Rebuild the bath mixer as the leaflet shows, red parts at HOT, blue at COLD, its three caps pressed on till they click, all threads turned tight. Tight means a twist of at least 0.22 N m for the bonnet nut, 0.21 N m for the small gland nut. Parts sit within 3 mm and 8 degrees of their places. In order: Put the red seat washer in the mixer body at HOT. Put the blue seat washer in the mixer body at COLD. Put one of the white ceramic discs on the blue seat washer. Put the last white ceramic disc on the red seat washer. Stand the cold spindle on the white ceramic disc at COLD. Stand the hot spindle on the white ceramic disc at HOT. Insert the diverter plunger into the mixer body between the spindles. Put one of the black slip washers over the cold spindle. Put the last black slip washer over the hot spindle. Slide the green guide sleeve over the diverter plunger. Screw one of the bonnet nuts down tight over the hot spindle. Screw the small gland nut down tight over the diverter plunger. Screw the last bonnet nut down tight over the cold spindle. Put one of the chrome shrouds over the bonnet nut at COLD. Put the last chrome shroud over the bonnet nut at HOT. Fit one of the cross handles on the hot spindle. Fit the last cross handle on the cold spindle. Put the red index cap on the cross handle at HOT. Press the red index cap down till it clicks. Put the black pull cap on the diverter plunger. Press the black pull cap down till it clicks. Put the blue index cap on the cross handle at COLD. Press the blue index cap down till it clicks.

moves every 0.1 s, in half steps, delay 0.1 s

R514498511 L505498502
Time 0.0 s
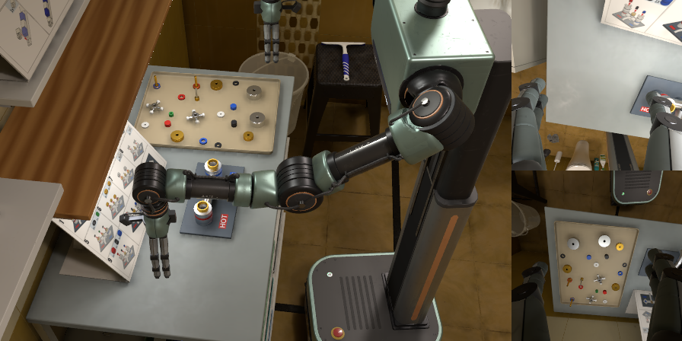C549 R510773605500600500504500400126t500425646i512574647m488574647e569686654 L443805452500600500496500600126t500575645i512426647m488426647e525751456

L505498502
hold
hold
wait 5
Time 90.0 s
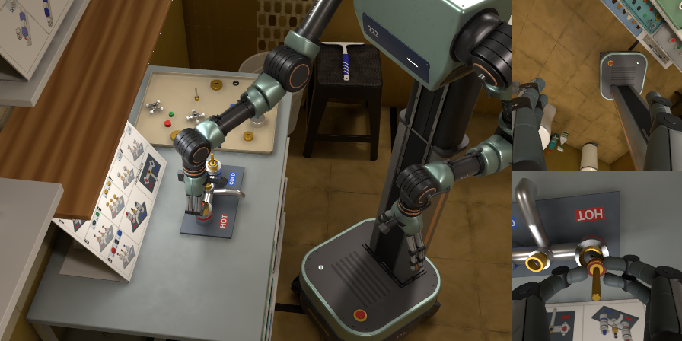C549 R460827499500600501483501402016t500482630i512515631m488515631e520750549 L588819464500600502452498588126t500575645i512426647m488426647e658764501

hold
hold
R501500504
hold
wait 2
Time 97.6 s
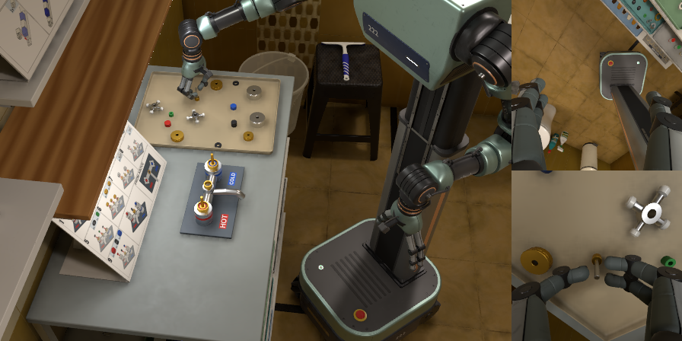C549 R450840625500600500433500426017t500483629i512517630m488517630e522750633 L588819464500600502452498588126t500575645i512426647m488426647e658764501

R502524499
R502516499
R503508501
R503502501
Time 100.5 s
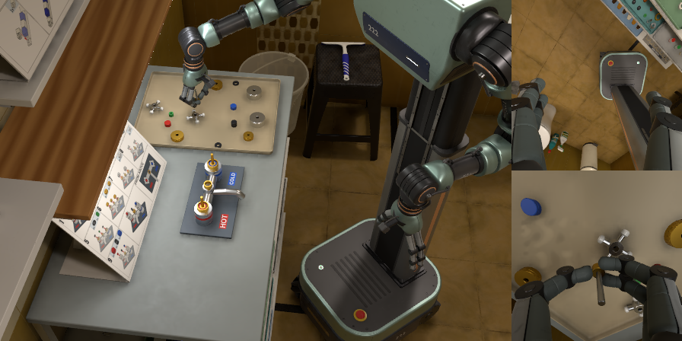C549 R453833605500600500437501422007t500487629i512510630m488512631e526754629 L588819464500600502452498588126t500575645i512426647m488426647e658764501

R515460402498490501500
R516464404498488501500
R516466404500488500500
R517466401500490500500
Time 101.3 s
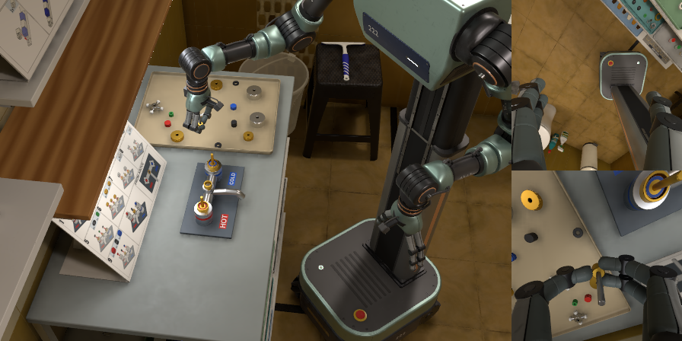C549 R459820565500600500450500413007t500487629i512510630m488511631e528765605 L588819464500600502452498588126t500575645i512426647m488426647e658764501

R517480397500490500500
R517486401500490500500
R517492401500490500500
R517506401500488500500
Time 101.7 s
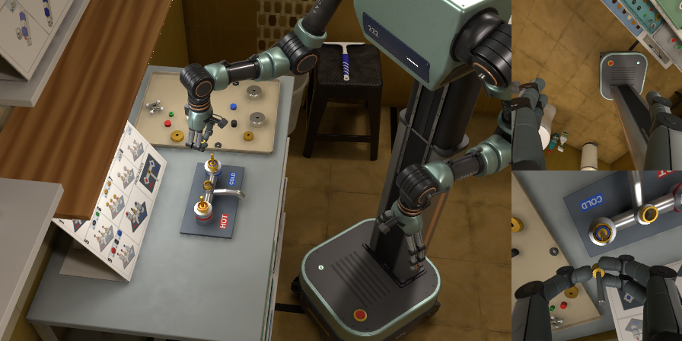C549 R462816543500600500457500410007t500487629i512510630m488511631e529767584 L588819464500600502452498588126t500575645i512426647m488426647e658764501

R515522406500488500500
R512540427498490501500
R508550456498490501500m500497498
R505544481500490500500t500502499i500498499m500496498
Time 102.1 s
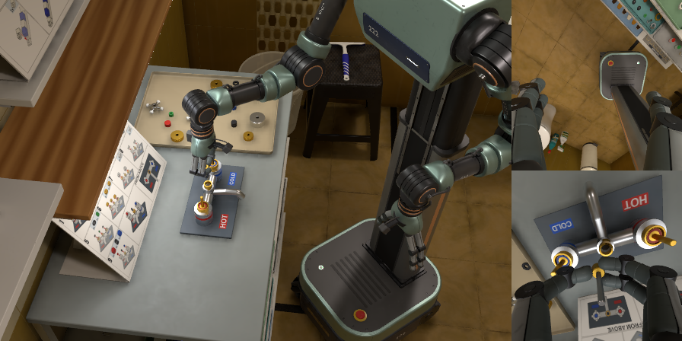C549 R465820523500600500464500407007t500487629i512510630m488511631e531765567 L588819463500600502452498588126t500575645i512426647m488426647e658764501

R503532492498492501500t500503499
R502516499
hold
hold
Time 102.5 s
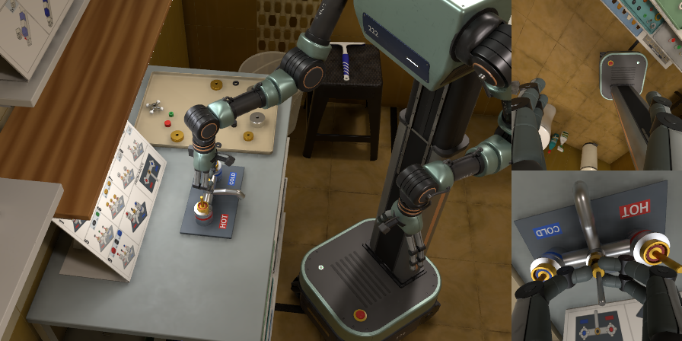C549 R465828520500600500470500405006t500487629i512510630m488511631e531764565 L588819464500600502452498588126t500575645i512426647m488426647e658764501

Rt500502499
Rt500501500i500499500
Rm500497498
R501498504
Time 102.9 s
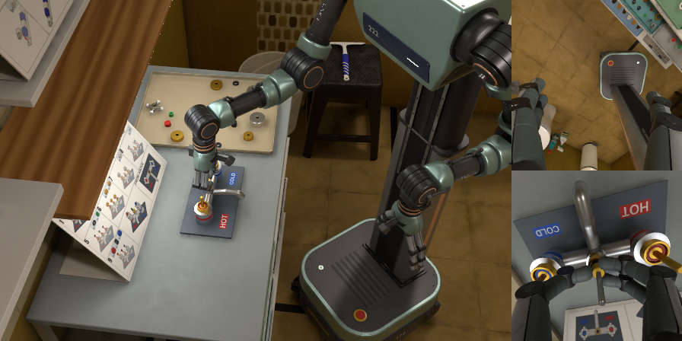C549 R465828520500600500470500405007t500487629i512510631m488511631e531764565 L588819464500600502452498588126t500575645i512426647m488426647e658764501

R500498504t500502499
hold
R501498502
hold
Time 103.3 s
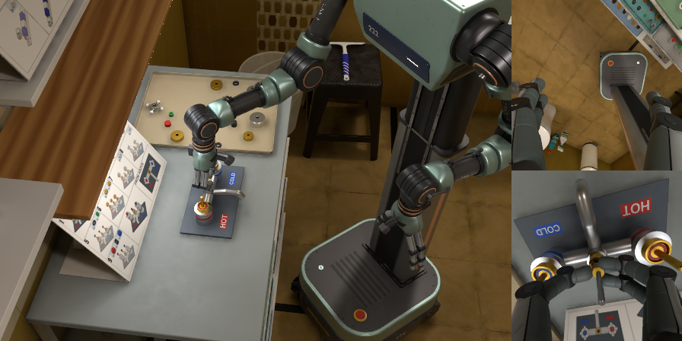C549 R465828520500600500470500405006t500487629i512510631m488511631e531764565 L588819464500600502452498588126t500575645i512426647m488426647e658764501

hold
R503500501
R503504503
R503506503
R501506502
R501506502
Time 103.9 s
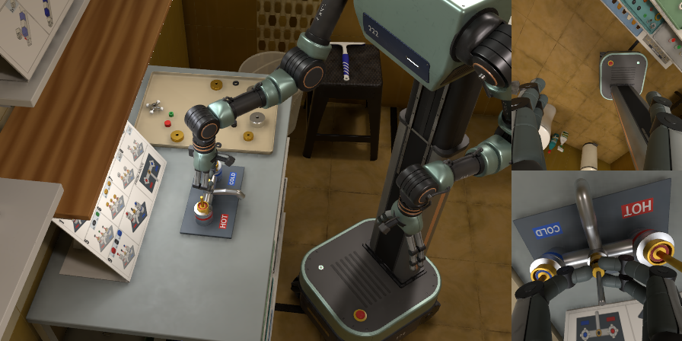C549 R465829521500600500470500405006t500487629i512510631m488511631e531764565 L588819464500600502452498588126t500575645i512426647m488426647e658764501

hold
R503502501
hold
hold
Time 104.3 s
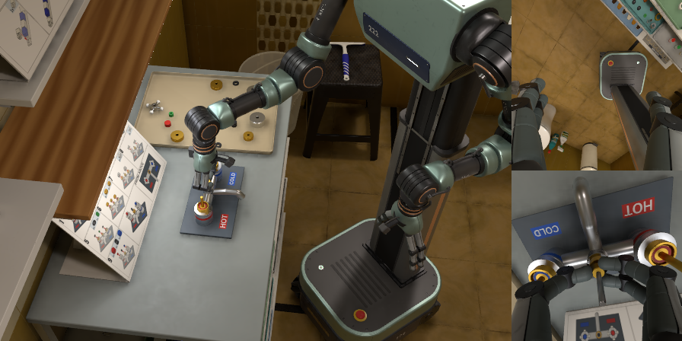C549 R465830521500600500470500405006t500487629i512510631m488511630e531764565 L588819464500600502452498588126t500575645i512426647m488426647e658764501

Rm500498499
Rt500501500m500499500
Rt500499500i500501500m500501500
Rt500497500i500502500m500502500
Rt500496500i500504500m500504500
Rt500496500i500504500m500504500
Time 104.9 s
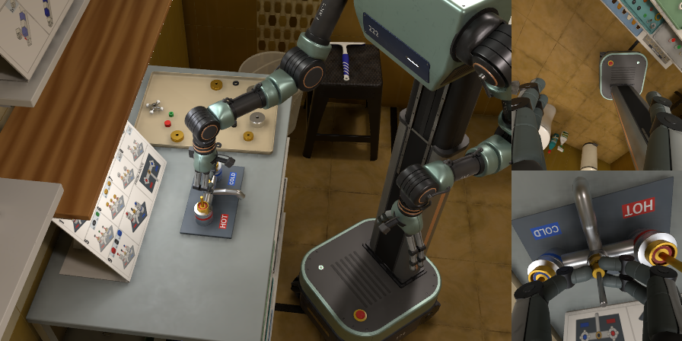C549 R465830521500600500470500405008t500486629i512511631m488512630e531764565 L588819464500600502452498588126t500575645i512426647m488426647e658764501

R501498502i500504500
Rt500499500
Ri500502500
hold
hold
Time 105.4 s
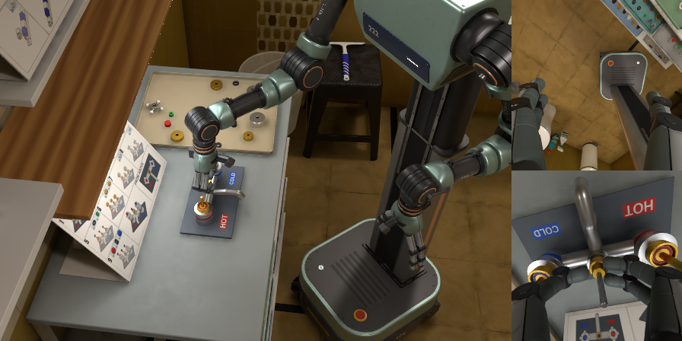C549 R465830521500600500470500405016t500482629i512515630m488516630e531764565 L588819464500600502452498588126t500575645i512426647m488426647e658764501

R503484501
R503470501
R503458501i500501500
R503452501
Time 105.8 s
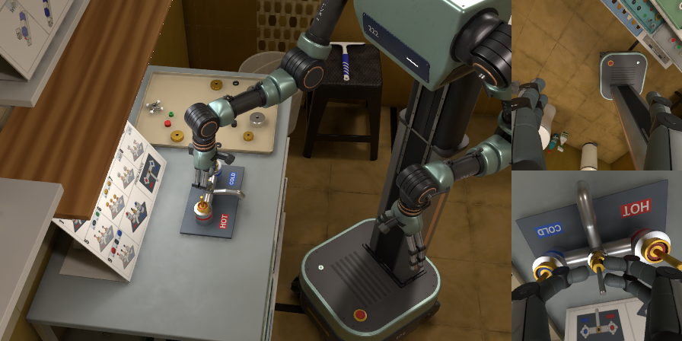C549 R465825521500600500470500405016t500482629i512516630m488516630e531764565 L588819464500600502452498588126t500575645i512426647m488426647e658764501

R501452502
R499456498
R495470487502500499500
R491484478
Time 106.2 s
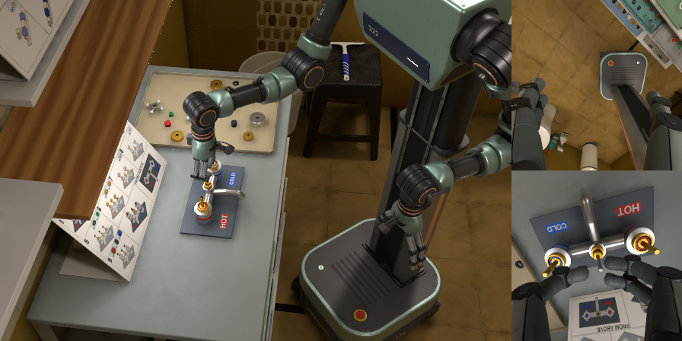C549 R465817520500600500470500405017t500482629i512516630m488516630e531764565 L588819464500600502452498588126t500575645i512426647m488426647e658764501

R488496475
R490502480
R496504489
R500506500
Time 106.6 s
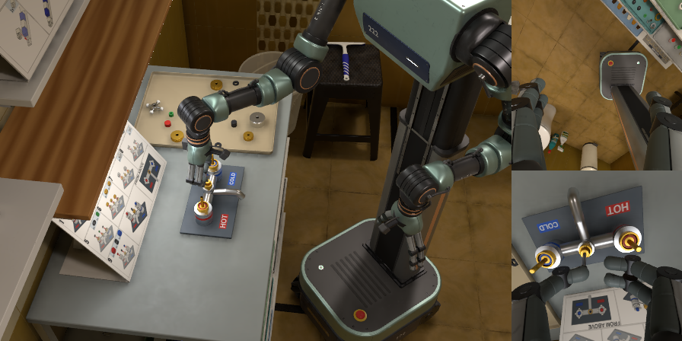C549 R463816515500600501470501405017t500482629i512516630m488516630e528761561 L588819463500600502452498588126t500575645i512426647m488426647e658764501

R501506502
R501506502
R503506501
R503508501t500500501
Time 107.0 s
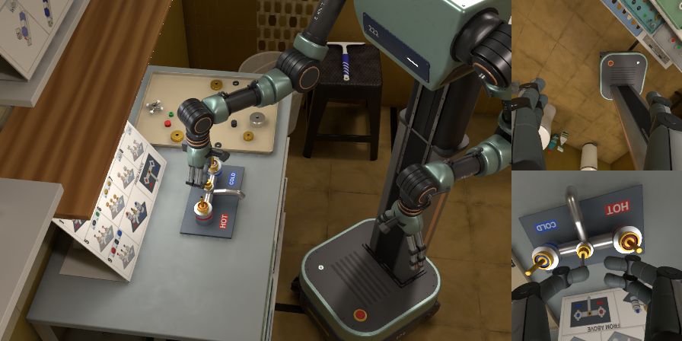C549 R463818515500600500470500405016t500483628i512516630m488516630e528761560 L588819464500600502452498588126t500575645i512426647m488426647e658764501

R503512503
R503514503
R506518504t500497503
R507520506t500495504
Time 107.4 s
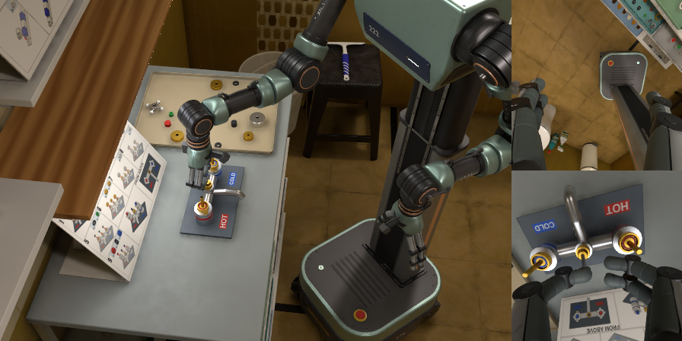C549 R462819515500600500470500405013t500486626i512516630m488516630e527761560 L588819464500600502452498588126t500575645i512426647m488426647e658764501

R507522508t500494505
R506520509t500493506
R505522507t500493506
R505522507t500492506
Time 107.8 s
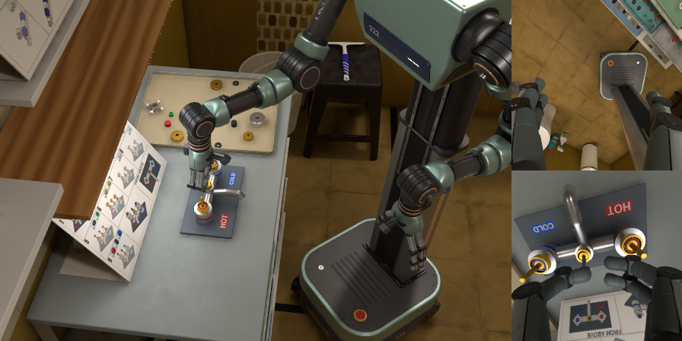C549 R463822515500600501470501405014t500484627i512516630m488516630e528761561 L588819464500600502452498588126t500575645i512426647m488426647e658764501

R504518505t500493506
R506516504t500493506
R506516504
R507516506
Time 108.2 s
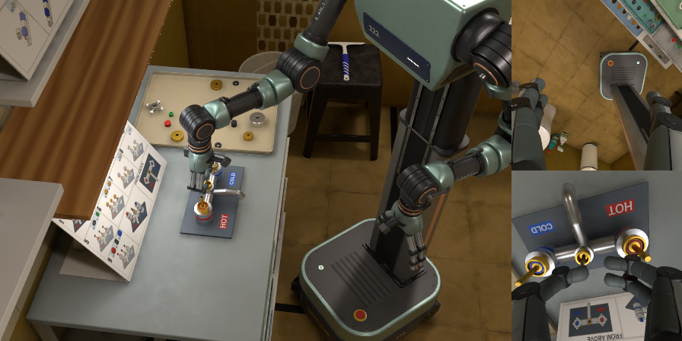C549 R463823515500600501469501405017t500482629i512516630m488516630e528761561 L588819464500600502452498588126t500575645i512426647m488426647e658764501

hold
R504518505
hold
Rt500495506
R504514505
R504506505
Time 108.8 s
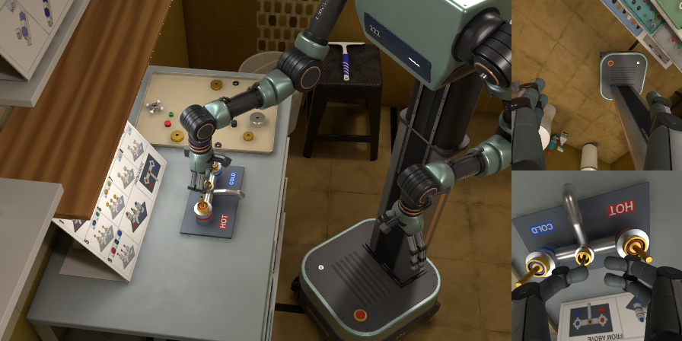C549 R463823515500600501469501405017t500482629i512516630m488516630e528761561 L589819464500600502452498588126t500575645i512426647m488426647e658764501

R504496505
R503490503
R504486505t500497503
R508488514
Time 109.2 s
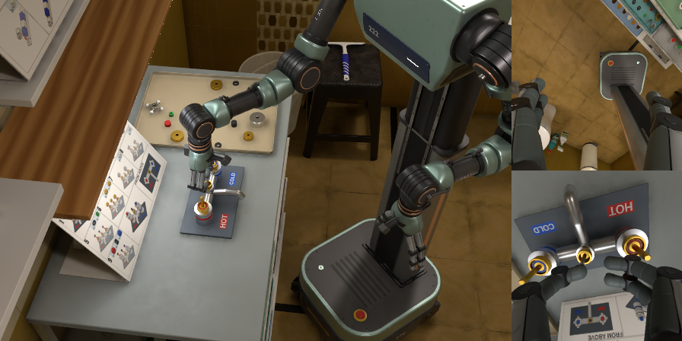C549 R463821515500600501470501405021t500478634i512516630m488516630e529761561 L588820463500600502452498588126t500575645i512426647m488426647e658764501

R511490522t500503496
R507496519t500504495
hold
R501500502t500502498
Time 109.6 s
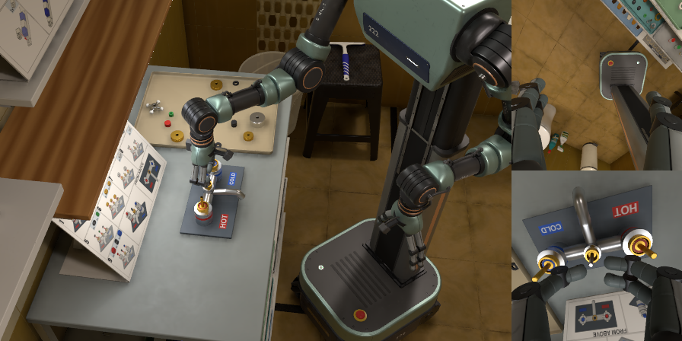C549 R465820519500600500470500405018t500481631i512516630m488516630e530763563 L588819464500600502452498588126t500575645i512426647m488426647e658764501

hold
hold
hold
R504496516500514500500t500499500i500502500m500502500
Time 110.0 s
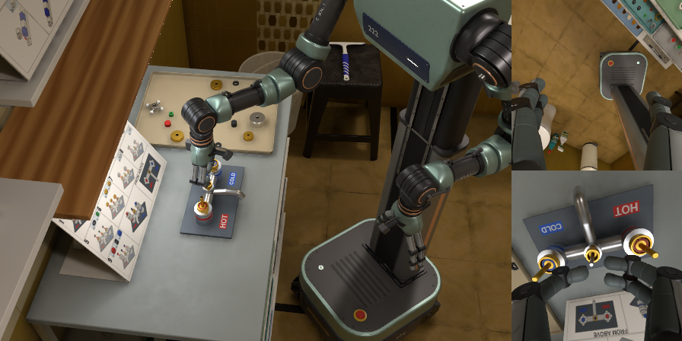C549 R464820518500600500470500405017t500482630i512516630m488516630e530763563 L588819463500600502452498588126t500575645i512426647m488426647e658764501

R504494533500530500500
R505492552500544500500
R507490568498552501500
R509490589500556500500
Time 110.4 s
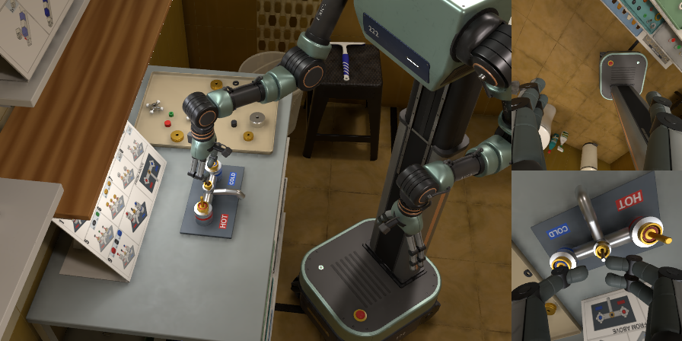C549 R465819526500600500447501415020t500481630i512518630m488518630e532766571 L588819464500600502452498588126t500575645i512426647m488426647e658764501

R509492600500556500500
R510496603500556500500
R510502603500556500500
R509512600500556500500
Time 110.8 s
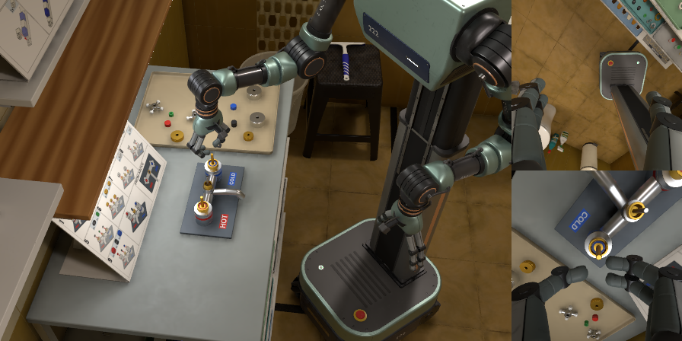C549 R467818545500600500420500440020t500481630i512518630m488518630e534769587 L588819464500600502452498588126t500575645i512426647m488426647e658764501

R509524595500558500500
R509542584500556500500
R508558574500558500500
R506566549500558500500
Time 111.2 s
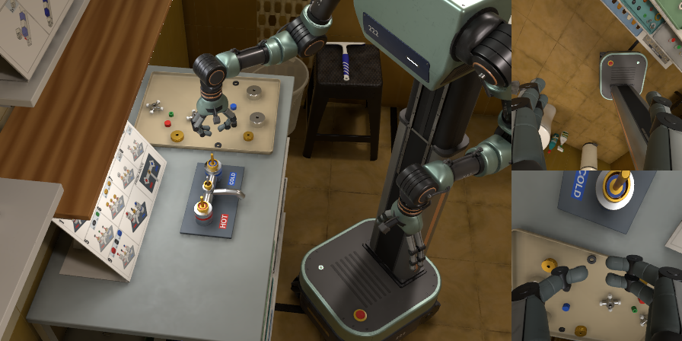C549 R469824565500600500402500479020t500481630i512518630m488518630e536767608 L588819464500600502452498588126t500575645i512426647m488426647e658764501

R504564526500556500500
R502550510500546500500
R501534504500536500500
R503516501500520500500
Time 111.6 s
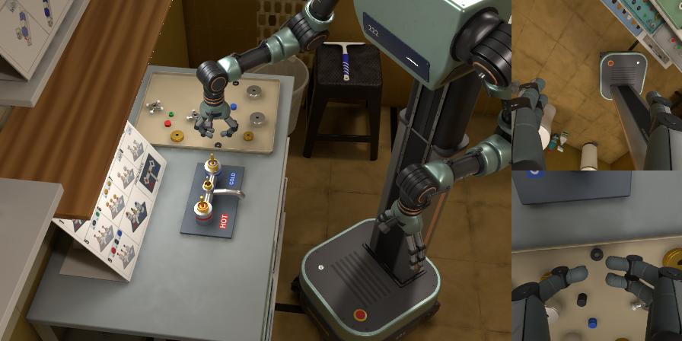C549 R469838573501600500402501522020t500481630i512518630m488518630e537767611 L588819464500600502452498588126t500575645i512426647m488426647e658764501

hold
hold
hold
hold
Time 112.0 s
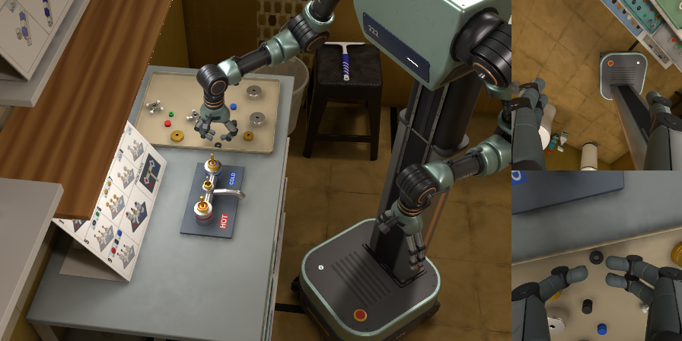C549 R469839573501600500404501527020t500481630i512518630m488518630e537767610 L588819464500600502452498588126t500575645i512426647m488426647e658764501

hold
R503498497
hold
hold
hold
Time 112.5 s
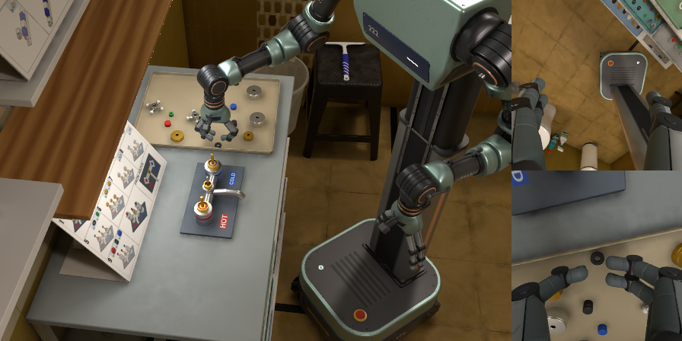C549 R469839572501600500404501527020t500481630i512518630m488518630e538767610 L588819464500600502452498588126t500575645i512426647m488426647e658764501

R501506502
R501514502
R503522501
R503528503
R503524503
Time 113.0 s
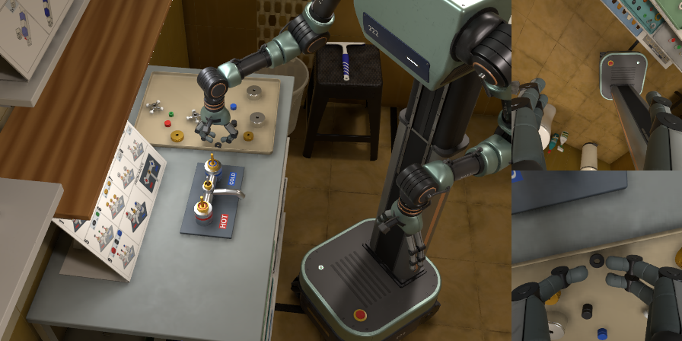C549 R469842573501600500404501527020t500481630i512518630m488518630e538768609 L588819464500600502452498588126t500575645i512426647m488426647e658764501

R503518501
R502510499
R502506499
hold
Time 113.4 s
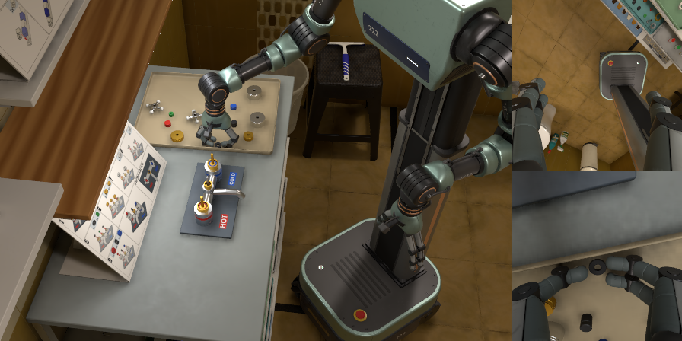C549 R470847573501600500404501527020t500481630i512518630m488518630e538768608 L588819464500600502452498588126t500575645i512426647m488426647e658764501

hold
hold
Rt500506500i500495500m500495500
hold
Ri500495500
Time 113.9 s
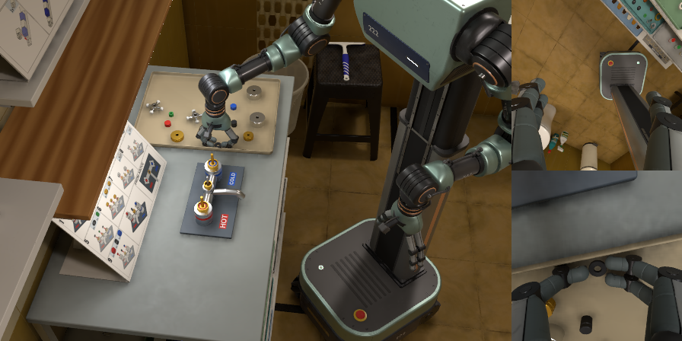C549 R470847573501600500404501527015t500484630i512516630m488516630e538768607 L588819464500600502452498588126t500575645i512426647m488426647e658764501

Rt500501500i500495500
Rt500500499i500499499m500499499
Rt500502497i500498498m500497498
Rt500503497i500498498
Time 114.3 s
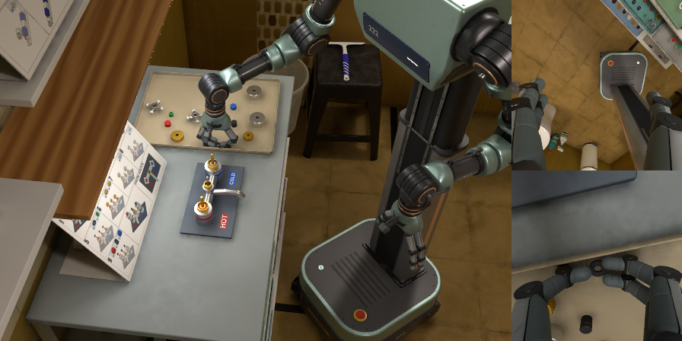C549 R470847573501600500404501527012t500485630i512514631m488514631e538768607 L588819464500600502452498588126t500575645i512426647m488426647e658764501

Rt500504498i500497499m500496499
hold
hold
R502492499i500496498m500496498
R502482499
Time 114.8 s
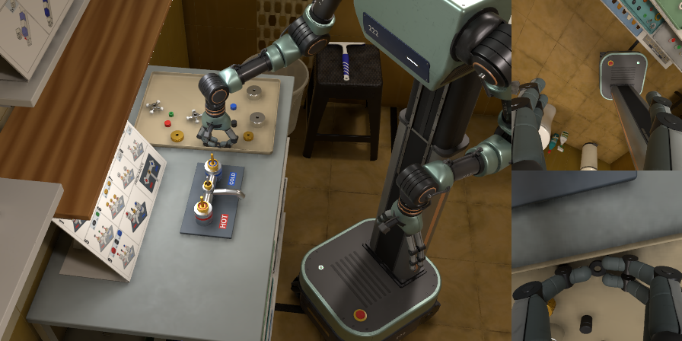C549 R470847573501600500404501527012t500485629i512514631m488514631e538768607 L588819464500600502452498588126t500575645i512426647m488426647e658764501

R500466496t500505498
R499450487501500502500
R499438466
R500434446500498500500
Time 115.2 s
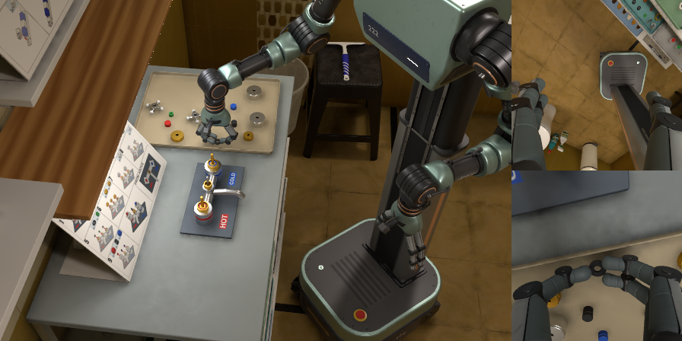C549 R469839571500600500404500527012t500485630i512514631m488514631e538768608 L588819464500600502452498588126t500575645i512426647m488426647e658764501

R499434432
R498438428500496500500
R496442424500496500500
R497448426500496500500
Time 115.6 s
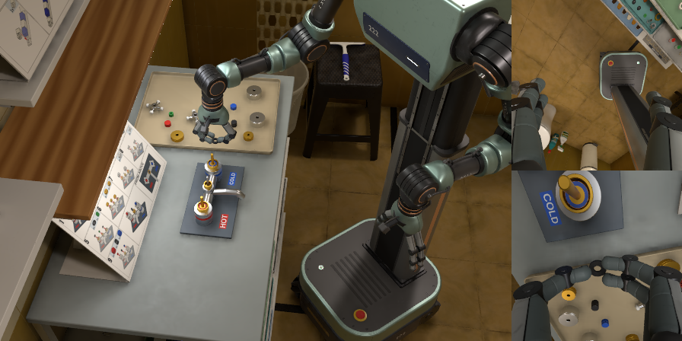C549 R469827558500600500403500525012t500485630i512514631m488514631e537769599 L588819464500600502452498588126t500575645i512426647m488426647e658764501

R497458432500496500500
R499470442500496500500
R501486459500496500500
R501500476500496500500
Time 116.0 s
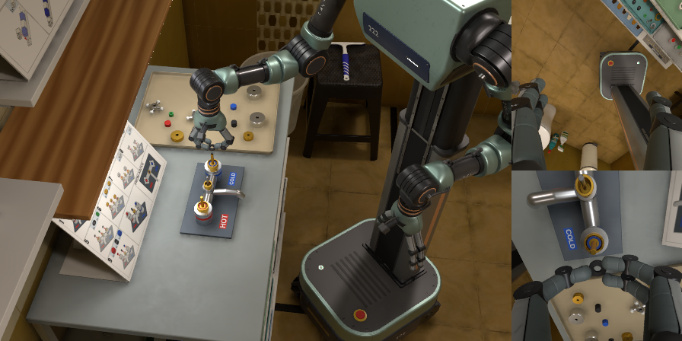C549 R468818542500600500402500522012t500485630i512514631m488514631e535769583 L588819464500600502452498588126t500575645i512426647m488426647e658764501

R500504489
hold
hold
hold
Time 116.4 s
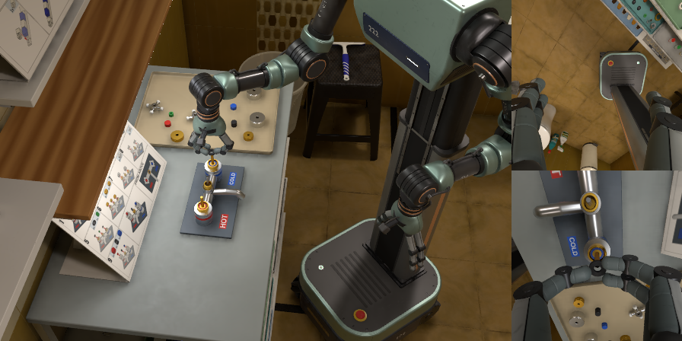C549 R468818539500600500402500521012t500485630i512514631m488514631e535769581 L588819464500600502452498588126t500575645i512426647m488426647e658764501

R503498501
hold
R503502503
R503504503
R503506503
R503508501
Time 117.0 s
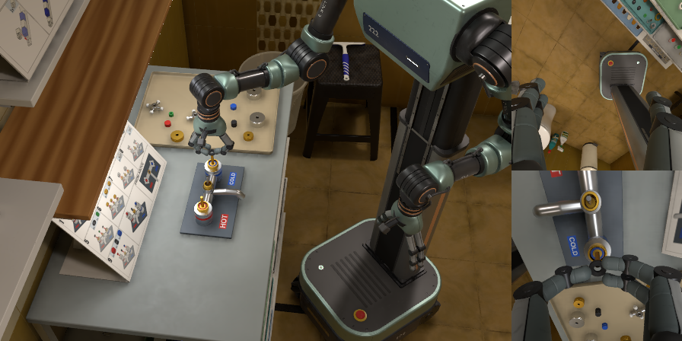C549 R468819540500600500402500521012t500485630i512514631m488514631e535769582 L588819464500600502452498588126t500575645i512426647m488426647e658764501

R503508501
R501504502
hold
hold
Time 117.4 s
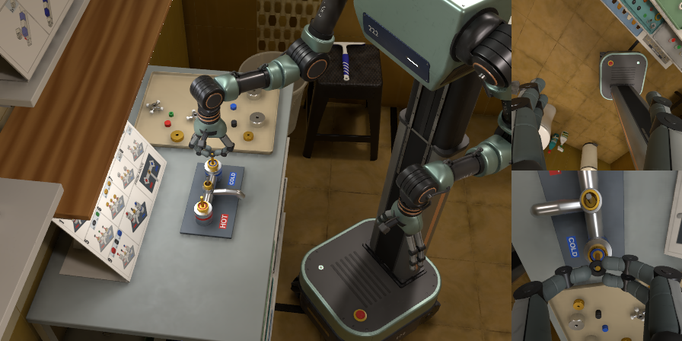C549 R468821540500600500402500521012t500485630i512514631m488514631e535769582 L588819464500600502452498588126t500575645i512426647m488426647e658764501

hold
hold
R502506499
R502516499
R503526501
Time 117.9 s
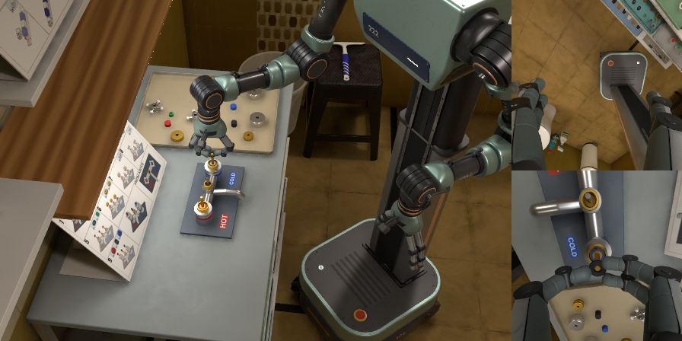C549 R468821540500600500402500521012t500485630i512514631m488514631e535769582 L588819464500600502452498588126t500575645i512426647m488426647e658764501

R501530502
R503528501
R503522501
R503514501
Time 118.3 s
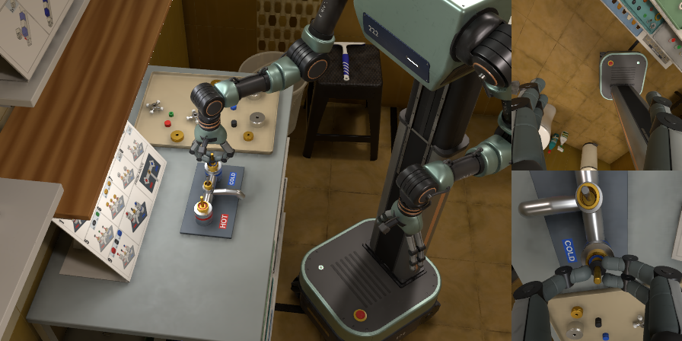C549 R468828540500600500402500521012t500485630i512514631m488514631e536769581 L588819464500600502452498588126t500575645i512426647m488426647e658764501

R503506501
R500502500
hold
hold
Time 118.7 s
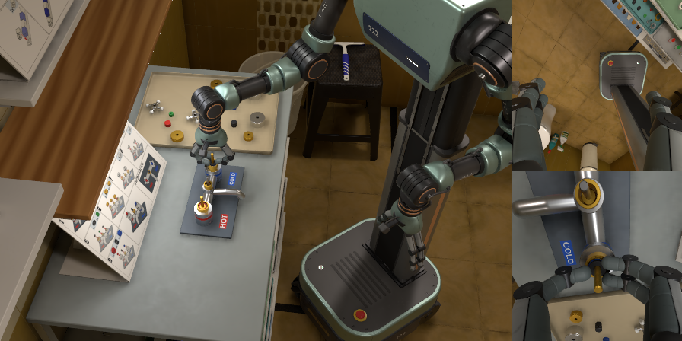C549 R468830540500600500402500521012t500485630i512514631m488514631e536769581 L588819464500600502452498588126t500575645i512426647m488426647e658764501

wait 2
R503498501t500504498i500497499m500497499
Rt500501499i500499499m500499499
Rt500499500i500501500m500501500
Rt500497500i500502500m500502500
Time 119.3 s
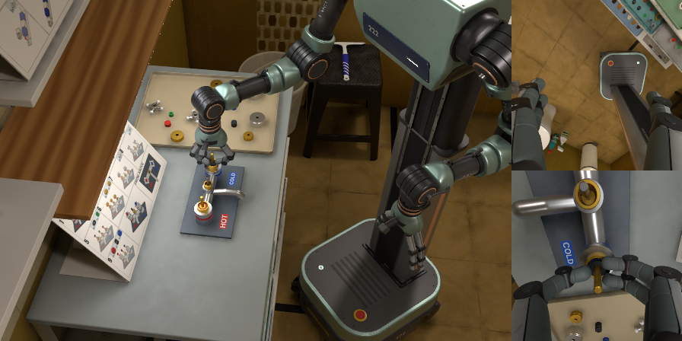C549 R468830540500600500402500521012t500485630i512514631m488514631e536769581 L588819464500600502452498588126t500575645i512426647m488426647e658764501

Rt500496500i500504500m500504500
Rm500504500
hold
Rt500499500
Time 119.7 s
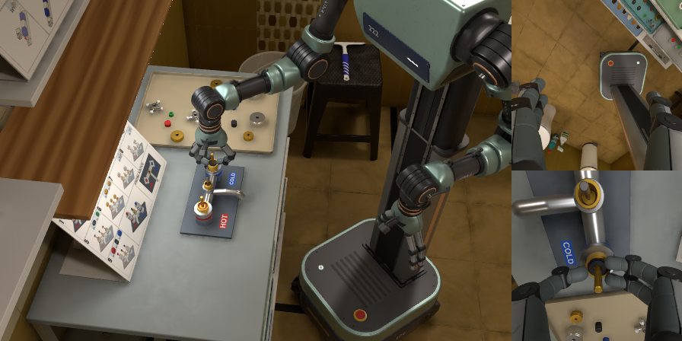C549 R468830540500600500402500521019t500481630i512517631m488517631e536769581 L588819464500600502452498588126t500575645i512426647m488426647e658764501

hold
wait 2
R502486506
R503476514500496500500
R506478536500480500500
